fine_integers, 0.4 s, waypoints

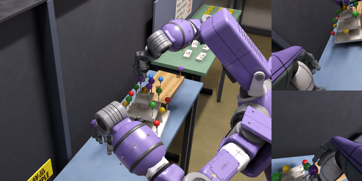R 549 -25 255, 2 1 -100, 77 -64 1, 31, tips 15 24 124, 24 69 125, 6 70 126, -10 40 66. L 489 360 216, 0 0 -100, -77 64 0, 42, tips 15 -18 124, 24 -75 126, 6 -75 126, -10 -41 66. Camera 50 1063 980, 36 -75 -55, -90 -44 2
54945,-2532,25527,-28449,-13289,-363,3083,1488,2386,12429,2407,6942,12509,623,6995,12568,-990,4014,6589,48940,35995,21563,13276,-28458,-5,4171,1492,-1832,12443,2368,-7522,12556,596,-7486,12554,-985,-4061,6557

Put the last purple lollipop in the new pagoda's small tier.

56227,1442,26565,-28079,-13673,-17,3074,1508,2449,12435,2404,6916,12507,620,6993,12587,-988,4016,6607,48935,35997,21564,13276,-28459,-4,4216,1479,-1792,12447,2381,-7561,12553,594,-7494,12552,-991,-4102,6537
